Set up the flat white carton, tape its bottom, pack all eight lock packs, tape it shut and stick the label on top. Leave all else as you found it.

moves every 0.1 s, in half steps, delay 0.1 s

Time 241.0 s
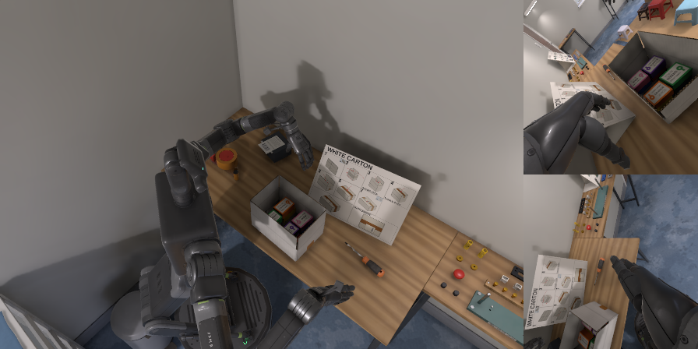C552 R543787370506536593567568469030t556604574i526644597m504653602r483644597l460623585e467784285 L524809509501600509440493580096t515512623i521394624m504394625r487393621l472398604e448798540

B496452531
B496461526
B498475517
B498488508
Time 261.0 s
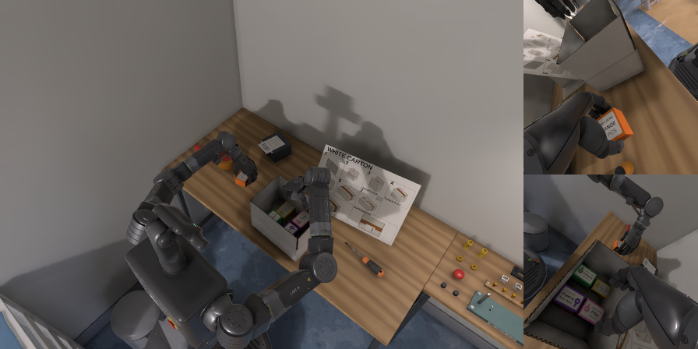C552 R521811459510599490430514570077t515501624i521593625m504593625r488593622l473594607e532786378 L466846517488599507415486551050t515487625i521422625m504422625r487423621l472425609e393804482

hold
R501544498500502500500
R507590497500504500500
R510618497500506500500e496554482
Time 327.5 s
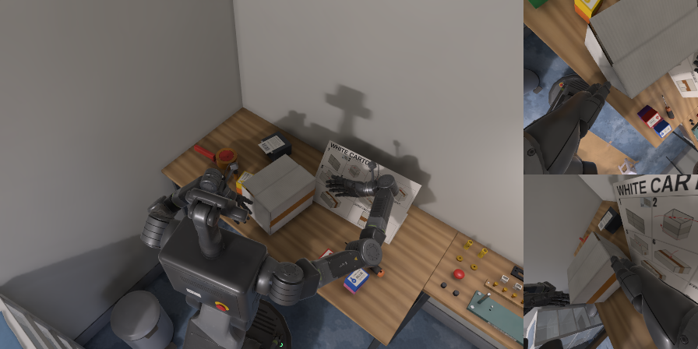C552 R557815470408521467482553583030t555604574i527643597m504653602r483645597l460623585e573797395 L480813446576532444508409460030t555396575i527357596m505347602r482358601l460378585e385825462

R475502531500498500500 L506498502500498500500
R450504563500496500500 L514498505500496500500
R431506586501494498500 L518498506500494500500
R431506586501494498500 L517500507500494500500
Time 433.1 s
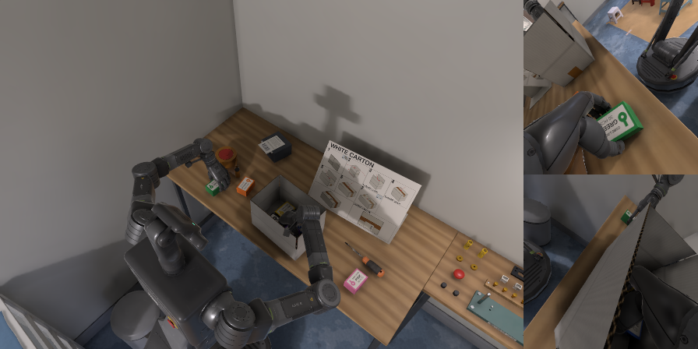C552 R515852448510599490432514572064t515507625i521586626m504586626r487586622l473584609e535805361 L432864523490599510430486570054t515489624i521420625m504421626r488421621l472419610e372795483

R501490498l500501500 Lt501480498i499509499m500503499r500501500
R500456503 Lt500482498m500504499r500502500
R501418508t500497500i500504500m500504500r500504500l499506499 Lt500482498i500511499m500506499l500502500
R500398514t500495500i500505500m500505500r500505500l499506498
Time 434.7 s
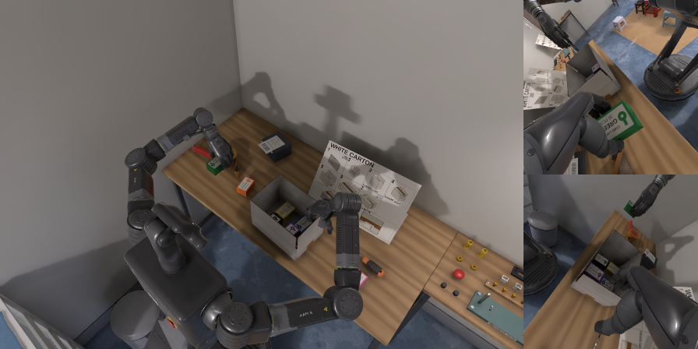C552 R544806426509599490431513572076t515501625i521592625m504592626r487593622l472594607e548784346 L443811513490599510430486570050t515486625i521421625m504421625r488422622l473425610e372779487

R611526390 L627494402e582506509
R586556414 L633502396e594506506
R563584437 L634504395e608506501
R540612457 L633506393498502499500e613508493
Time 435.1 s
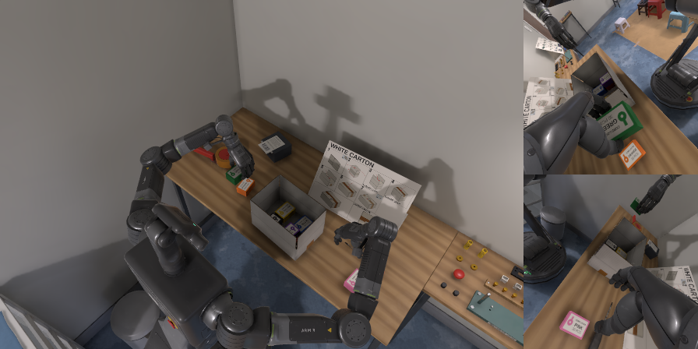C552 R566812405509599491431513571076t515501625i521592625m504592626r487593622l472594607e550784329 L467809495489599510431485571050t515486624i521421625m504421625r488422622l473425610e388780489

R527624470 L632504395e619504485
R520634475 L633504396e623500475
R516628477 L625504400
R509582487 L581500435
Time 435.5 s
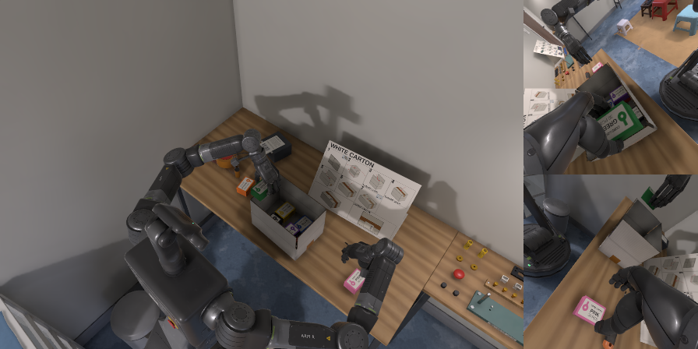C552 R573835398509599490431513571076t515501625i521592625m504592626r487593622l472594607e548792324 L493810475489599510432486571050t515486624i521421625m504421625r488422622l473425610e411781487

R502534494 L534498470
hold
hold
hold
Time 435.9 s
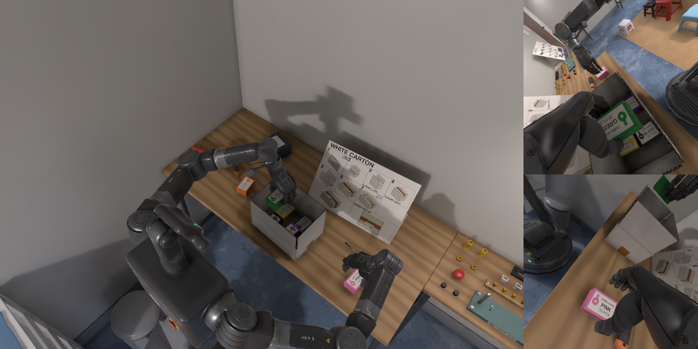C552 R575847396509599490431513571076t515501625i521592625m504592626r487593622l472594607e546796323 L504810466489599510431486571050t515486624i521421625m504421625r488422622l473425610e421780483

hold
hold
L496498502
L495498504
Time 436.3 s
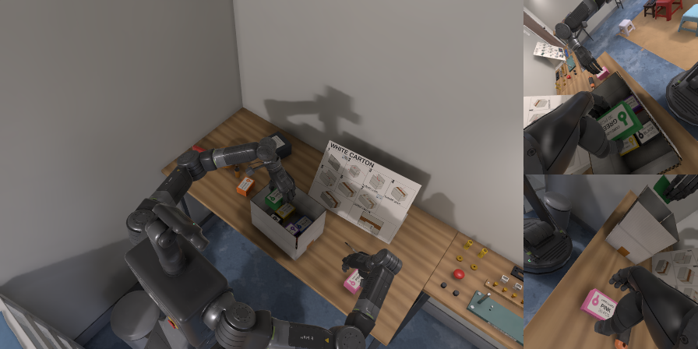C552 R575846396509599490431513571076t515501625i521592625m504592626r487593622l472594607e546796323 L504811466490599510431486571050t515486624i521421625m504421625r488422622l473425610e421780483

hold
hold
hold
L498498499
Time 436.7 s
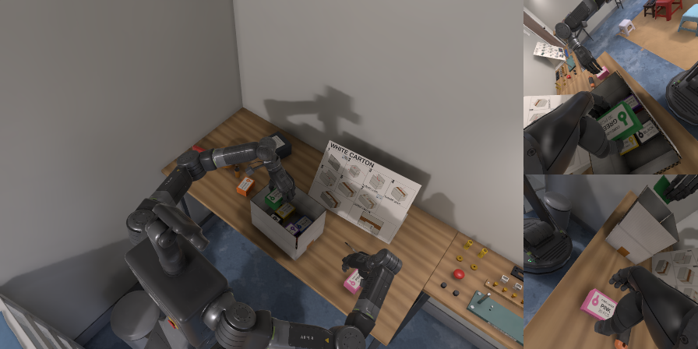C552 R575846396509599490431513571076t515501625i521592625m504592626r487593622l472594607e546796323 L504811467490599510431486571050t515486624i521421625m504421625r488422622l473425610e421780484

L497522498
L494566498
L488604499500502500500
L484614501
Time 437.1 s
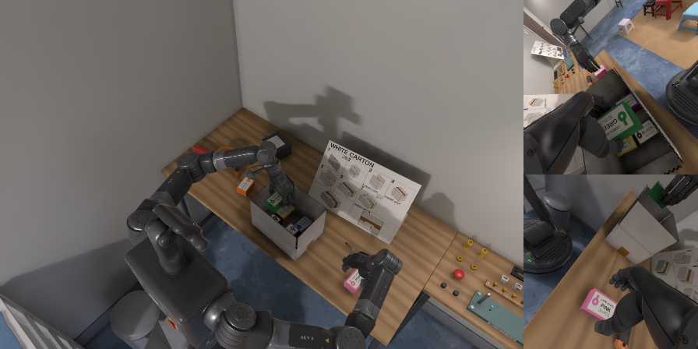C552 R575846396509599490431513571076t515501625i521592625m504592626r487593622l472594607e546796323 L504818467490599510431486571050t515486624i521421625m504421625r488422622l473425610e420783483

R497508500 L481602499
R501530498 L478590499e472538497
R502552497 L478578499
R502560497 L480570500
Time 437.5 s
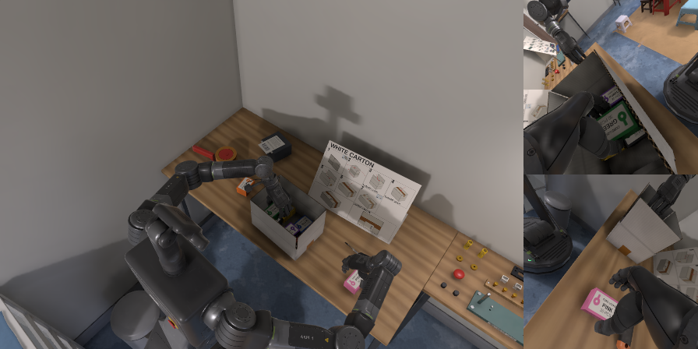C552 R575852396509599490431513571076t515501625i521592625m504592626r487593622l472594607e546798324 L500840467490599510432486572050t515486624i521421625m504421625r488422622l473425610e414795482

R500562500t500503500i500497500m500497500r500497500l500497501 L486564500
R497560500i500498500m500499500 L490556500
R497546500t500500499m500498500r500498500l500499500 L494538501
Rt500501500i500499500 L496520499
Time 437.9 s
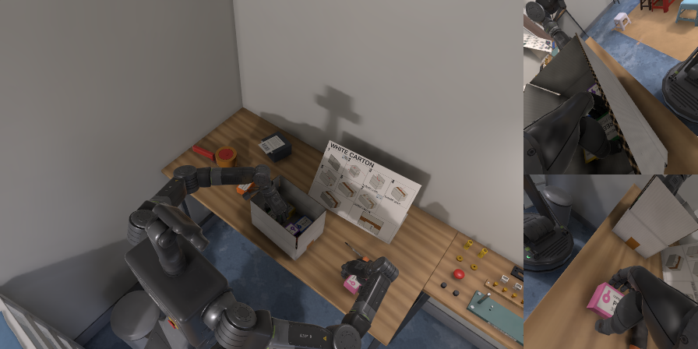C552 R576863396509599490431513571072t515503625i521590625m504590626r487590622l472591608e544802326 L498851467490599510432486572050t515486624i521421625m504421625r488422622l473425610e412800481

R498504499t500508500i500495500m500497499
Rt500501500i500499500m500499500
hold
R497498500t500497500m500501500
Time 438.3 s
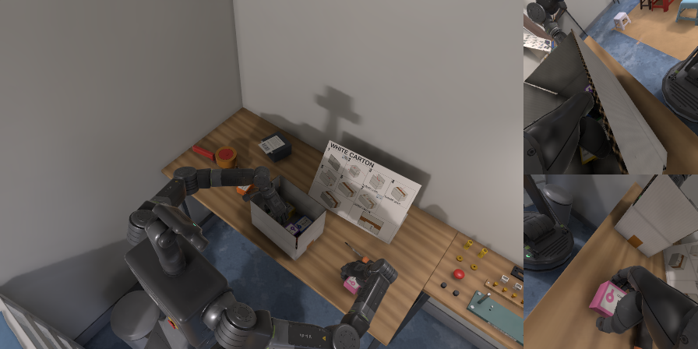C552 R576864396509599490431513571068t515505624i521588625m504589625r487590622l472592608e544803326 L498852467490599510432486572050t515486624i521421625m504421625r488422622l473425610e412800481

hold
R496498502
R495496504
hold
hold
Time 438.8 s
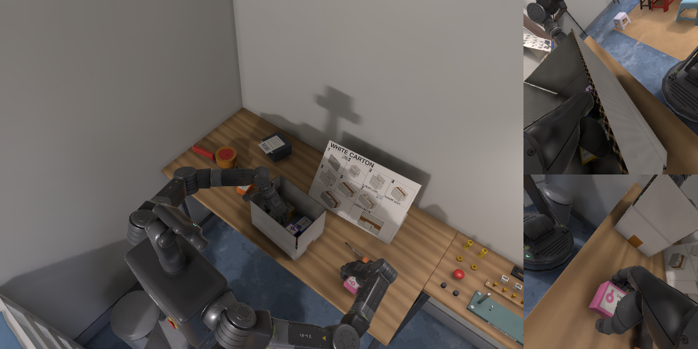C552 R575864397509599490431513571070t515504625i521589625m504589625r487590622l472592608e544803327 L498852467490599510432486572050t515486624i521421625m504421625r488422622l473425610e412800481

hold
Rt500504500i500495500m500495500r500495500l500491501 Lt500490499i500505500m500503500r500502499
Lt500499500i500501500m500501500r500501500
Rt500504500i500495500m500495500r500495500l500492501 Lt500501500i500499500m500499500r500499500l500499500
Rt500504500i500495500m500495500r500495500l500494500 Lt500501500i500498500m500498500r500498500l500498500
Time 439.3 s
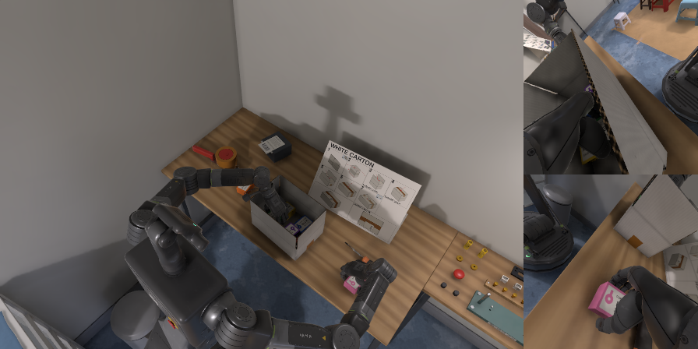C552 R575864397509599490431513571064t515507625i521585625m504586625r487586622l472584609e544803327 L498852467490599510432486572052t515487624i521421626m504421626r488422622l473425610e412800481

Rt500504500i500495500m500495500r500495500l500494500 Lt500501500i500498500m500497500r500497500l500497500
Rt500504500i500495500m500495500r500495500l500495500 Lt500502500i500497500m500497500r500497500l500497500
Rt500504500i500495500m500495500r500495500l500494500 Lt500506500i500494500m500494500r500492500l500489500
Rt500499500i499500500m500499500r500495500l500494500 Lt500505500l500489500
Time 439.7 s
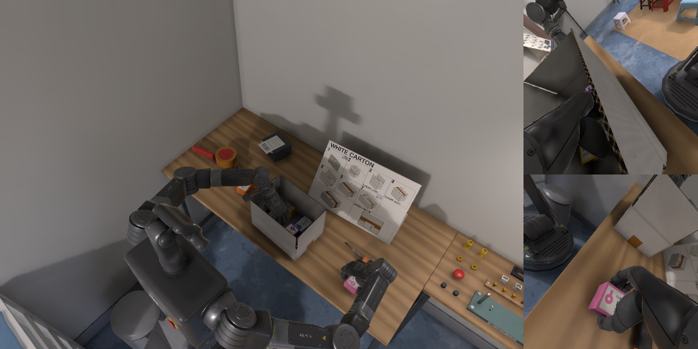C552 R575864397509599490431513571054t515511625i521579626m504580625r487580622l472577609e544803327 L498852467490599510432486572058t515490624i521417626m504417625r488418622l473421610e412800481

Rt500506500i500498500r500496500l501501500 Lt500503500
Rt500514498i500495499m500499499r500497500 Lr500499500
Rt500519498i500491499m500496499
Rr500496499l500499500 Ll499498499
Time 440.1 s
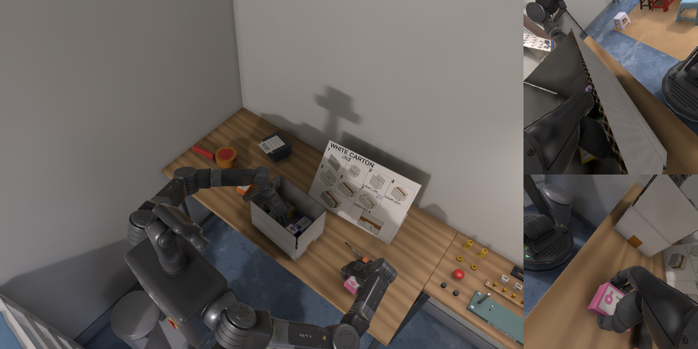C552 R575864397509599490431513571052t516512625i521579625m504579625r487577622l473576609e544803327 L498852467490599510432486572066t515494624i521413626m504413625r488412622l473412610e412800481

Rt500518497i500488498m500494499l500499500 L500480500
L506442499
Rt500518498l500499500 L513408499t500505500i500495500m500495500r500495500l499494498
Ri500490499 L517394497
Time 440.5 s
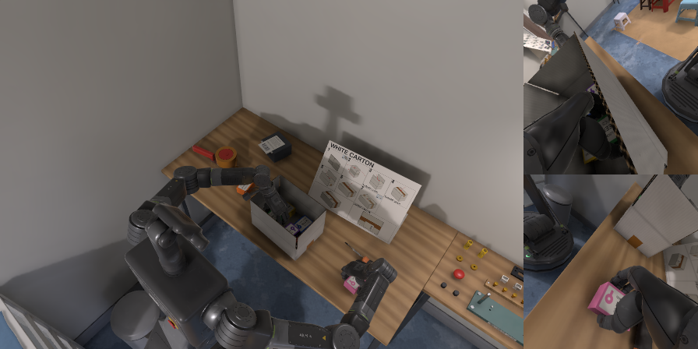C552 R575864397509599490431513571050t516513624i521578625m504578625r487576622l473576609e544803327 L499846467490599510432486572067t515494624i521413626m504413625r488412622l473414610e413797482

R497472500 L518394498l499494498
R496422502 L517386500t500501500l499495498e530442507
R493374507 L510380507e524438507
R486352512e521444491 L493382520500496500500e509438511
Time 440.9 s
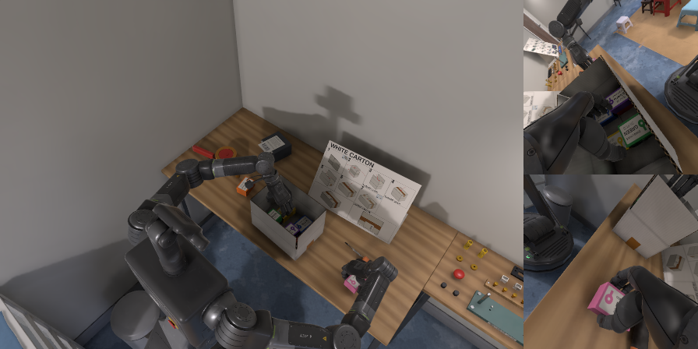C552 R575856397509599490431513571050t516513625i521578625m504578625r487576622l473575609e546799325 L503825467490599510432486572076t515499625i521408626m504408625r487407622l473409609e418786483

R480350515e520444500 L470400545500492500500
R479348519 L442426581500488500500
R473358527 L419458614500484500500
R463370542500502500500 L399480637500480500500
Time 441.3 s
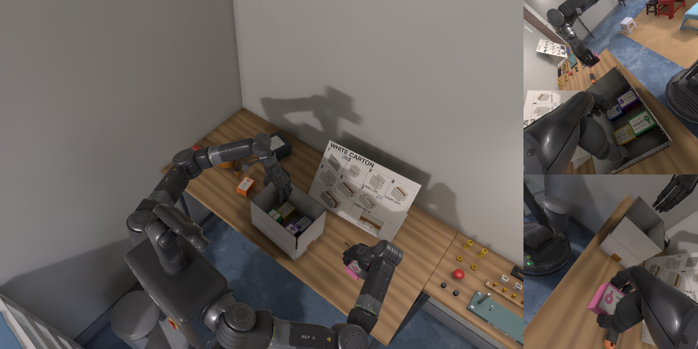C552 R572827400510599491431514571050t516513625i521578625m504578625r487576622l473575609e549788326 L497808477490599510428486568076t515499625i521408626m504408625r487407622l473409609e411779487

R444396561 L393500642500480500500
R424428586 L396516635500482500500e423496511
R404462613 L413540615500484500500
R388488632t499518497l500499500e486498606 L434568585502486501500
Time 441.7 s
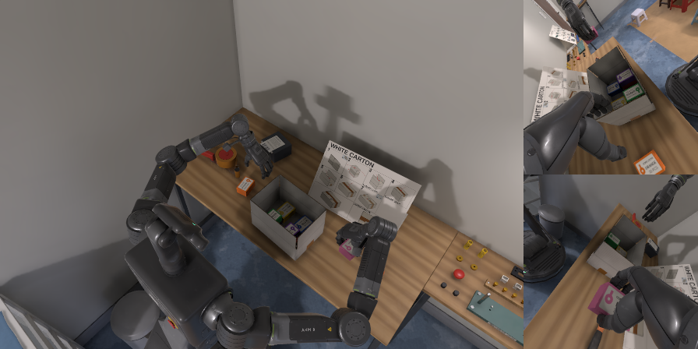C552 R561810413510599490431514571050t516513625i521578625m504578625r487576622l473575609e549784338 L477808504489599508420487558076t515499625i521408626m504408625r487407622l473409609e395779489

R379502645e477498619 L453598559502488501500
R378504646e466494623 L466616537502492501500
R376504645 L474628523500494500500
R375504647 L477632518500496500500
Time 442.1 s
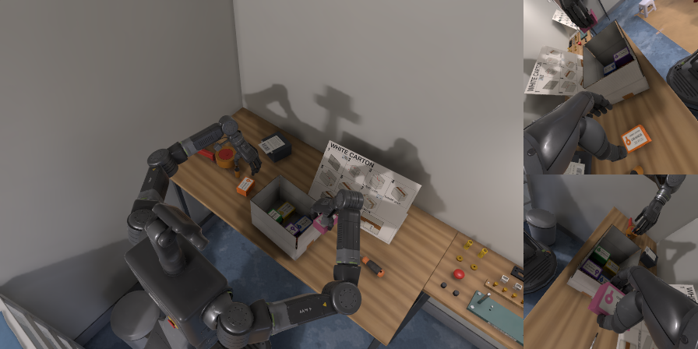C552 R538810441510599490431514571050t516513624i521578625m504578625r487576622l472575609e543783362 L468828515488599507416486552076t515499625i521408626m504408625r487407622l473409609e389787488

R395506622 L482610514500496500500
R441502569 L490560507
L498518499503498500500
R505498493502502501500
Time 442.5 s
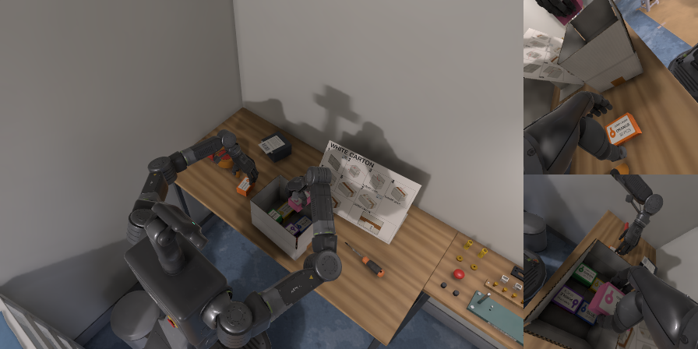C552 R521811461510599489431514571050t516513624i521578625m504578625r487576622l473575609e535782377 L465846518488599506415486551076t515499625i521408626m504408625r487407622l473409609e389793486

hold
hold
hold
R498498499501500498500
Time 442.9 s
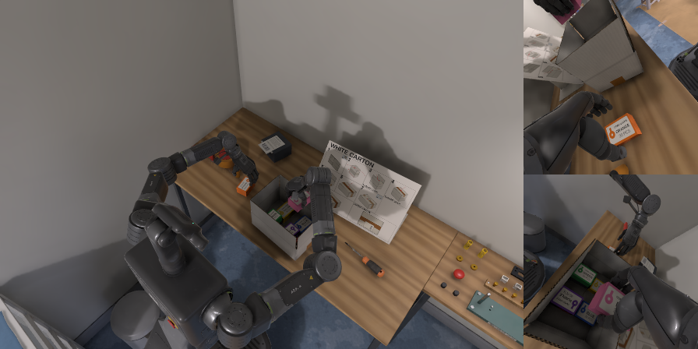C552 R522811460509599490432514572050t516513624i521578625m504578625r487576622l473575609e535782377 L465846517488599507415486550076t515499625i521408626m504408625r487407622l473409609e389793486

R501518498 L500496497
R505562496
R510600497
R512610497
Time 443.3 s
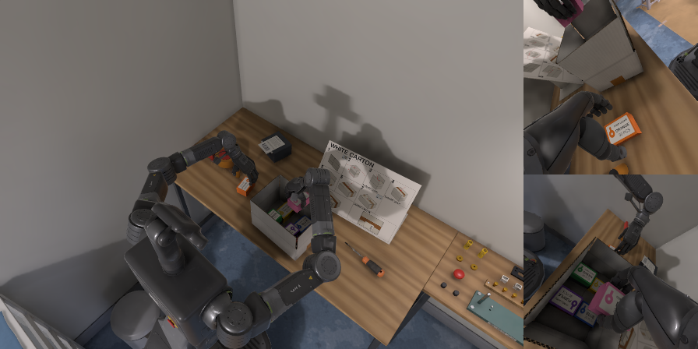C552 R522818461510599490432514572050t516513624i521578625m504578625r487576622l473575609e534787375 L465846518488599507415486550076t515499625i521408626m504408625r487407622l473409609e389793486

R516602499e490542493 L501508498500502500500
R517592497e491534499 L500528500
R518580498 L500548500500504500500
R515572496 L498560499
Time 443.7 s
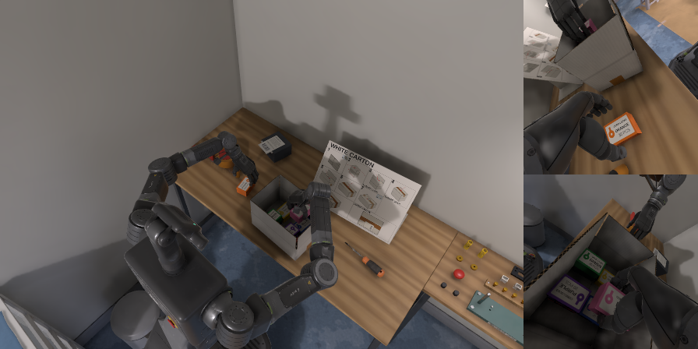C552 R525836461510599490432514572050t516513624i521578625m504578625r487576622l473575609e533793374 L465848518488599507415486551076t515499625i521408626m504408625r487407622l473409609e389793486

R511562498 L500562497i500499500r500503500l500499500
R507554497 L501560496t500495500i500502500m500501500
R502542497 L500548497t500499500i500501500r500501500e513514495
L500526497t500498500r500501500
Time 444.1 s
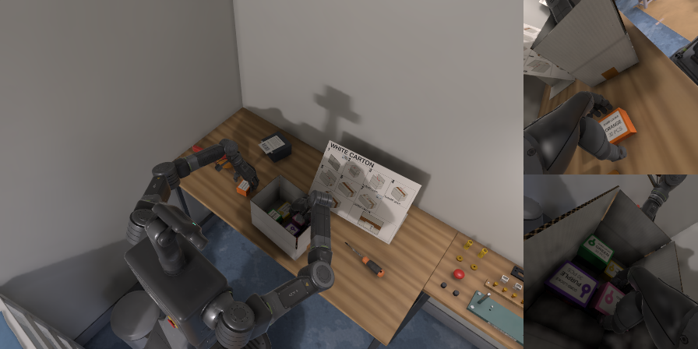C552 R527851461509599490432514572050t516513624i521578625m504578625r487576622l473575609e530800374 L465862518488599507416486552073t515496625i521409626m504408625r488410622l473409608e392799484

R500504497t498518498r501497500 Lt500491500i500504500m500504500
Lt500499500i500499500m501500500
Lt500494500i500503500m500502500
Lt500504500i500499500m500499500
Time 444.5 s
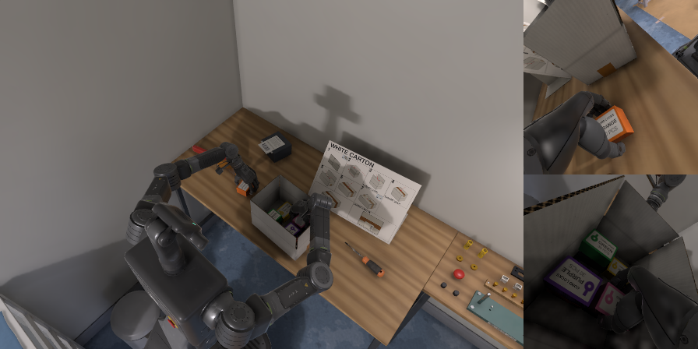C552 R527852461510599490432514572051t515512624i521577625m504578625r488577622l473575609e530800374 L465864518488599507416486552067t515492625i521410626m504410625r488410622l473408608e392799484

Lm500501500
R501498496 L500496497i500499500
R502496494
hold
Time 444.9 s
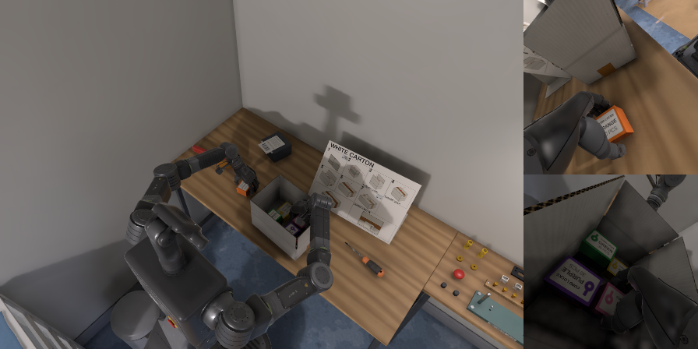C552 R527852461510599490432514572051t515512624i521577625m504578625r488577622l473575609e530800374 L465864518488599507416486552070t515495625i521410626m504411625r488410622l473408608e392799484

L501496496
R500498497t500519498i499490499m500496500r500496499
Lm500499500
Rt500515498i499492499m500497500r500497499 Lt500499500i500501500m500502500r500502500l500503501
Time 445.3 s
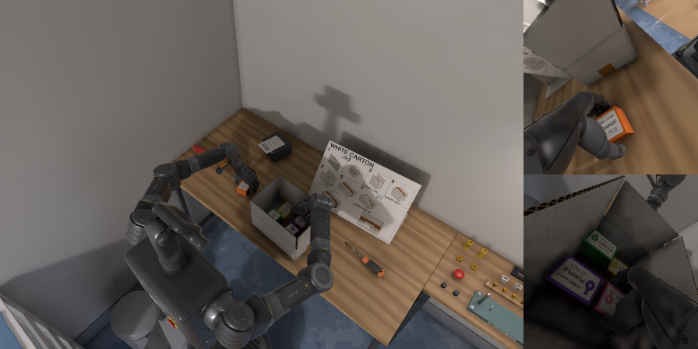C552 R527852461510599490432514572051t515512625i521577626m504578625r488576622l473575609e530800374 L465864518488599507416486552070t515495625i521410626m504411625r488410622l473408608e392799484

Rt500506500i500497500m500499500r500499500 Lt500496500i500504500m500505500r500505500l500506501
Rt500499500i501500500m500500499r500501500l500501500
Rt500499500i501501500m500501500r500502500l500502500 Li500504500m500505500r500505500l499504500
Rt500499500i500502500m500502500r500502500l500503500 Lt500497500i500504500m500505500r500505500l499504500
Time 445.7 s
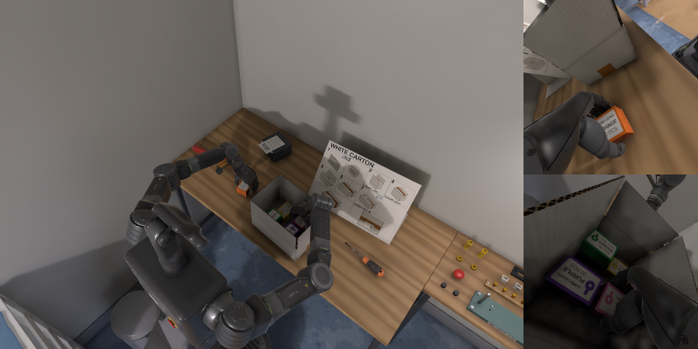C552 R527852461510599490432514572053t515510625i521578626m504578625r487577622l473575609e530800374 L465864518488599507416486552062t515492625i521414626m504416626r488415622l473415609e392799484

Rt500498500i500503500m500503500r500503500l500503500 Lt500497500i500504500m500505500r500505500l500504500
Rt500496500i500506500m500506500r500506500l500506500 Lt500496500i500504500m500505500r500505500l500504500
Rt500495500i500507500m500507500r500509500l500510500 Lt500496500i500505500m500506500r500505500l500504500
Rt500497500l501508500 Lt500501500i500505500m500500499r500505500l500504500
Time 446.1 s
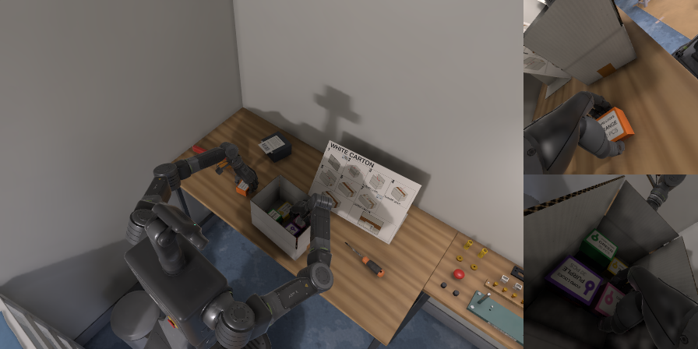C552 R527852461510599490432514572063t515506625i521585626m504584625r487584622l472583609e530800374 L465864518488599507416486552054t515489625i521420626m504421626r488421622l473420609e392799484

Rt500499500m500503500 Li500505500r500501500l500504500
Rt500501500 Li500506500m500499500r500499500l500504500
Rl500501500 Lt500493499i500502499m500503500r500501500
Lt501485499i500504499m500505500
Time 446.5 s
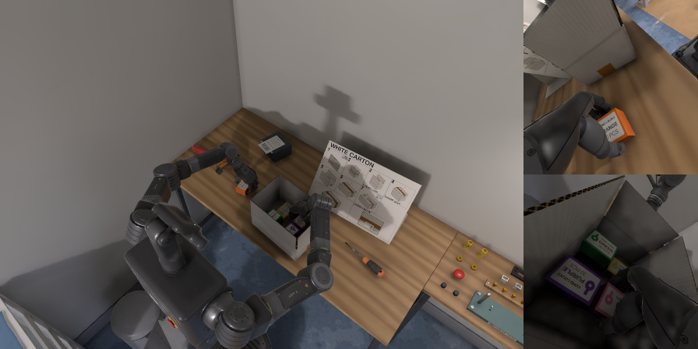C552 R527852461510599490432514572067t515506625i521587626m504587625r487588622l473587609e530800374 L465864518488599507416486552055t515492625i521424626m504420625r488422622l473425609e392799484

Rl499501500 Lt501479498i500507499m500506499r500503499
R500494497l499502500 Lt501482498i500509499
R495462497 Lt500482498i499511499m500507499
R491422499t500497500i500504500m500503500r500503500l500503499
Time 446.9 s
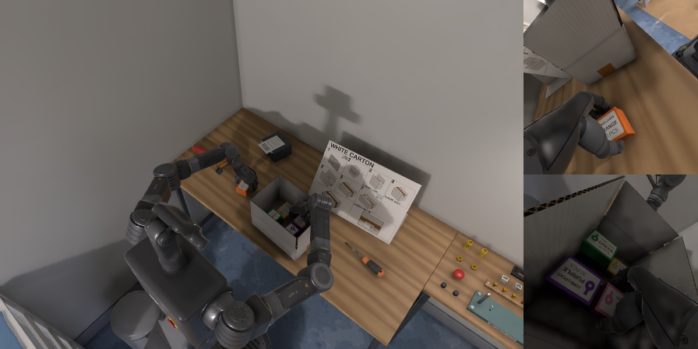C552 R527851461510599490432514572066t515506625i521587626m504587625r487588622l472590609e531800374 L465864518488599507416486552051t516488624i521423625m504423625r487423621l473425609e392799484

R484396498t500495500i500505500m500505500r500505500l500504499
R481396496e517452507
R479392495
R483382496
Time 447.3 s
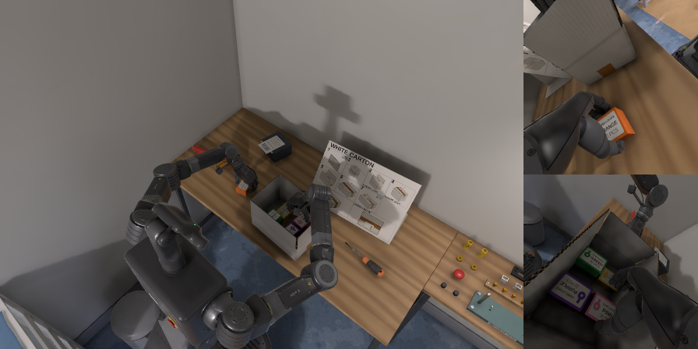C552 R524834461510599490432514572075t515502625i521592626m504592625r487592622l472593608e533794374 L465864518488599507416486552050t516488625i520423626m504423626r487423621l473425609e392799484

R494374488500506503500
R509372477501516506500t500497500i500504500m500504500r500503500l500503499
R538384454502534511500t500491500i500509500m500509500r500509500l500507497
R562396431506550516500t500487498i500510499m500513500r500513500l500510495 Lt499482497r500502500
